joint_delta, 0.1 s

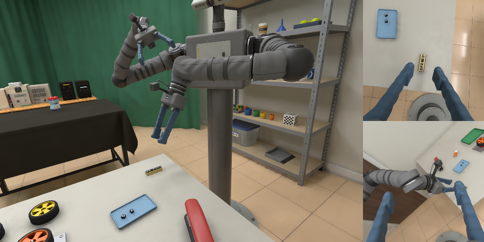R joints 56 49 -16 143 -124 99 23, 414 -109 1218, 50 70 -51, 57 -71 -41, 124. L joints 80 24 -89 107 -150 89 33, 553 -24 929, 42 -22 -88, -47 -88 0, 40. Camera 1032 371 1178, -81 -50 -30, -51 86 -6

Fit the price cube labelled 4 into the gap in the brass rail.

done
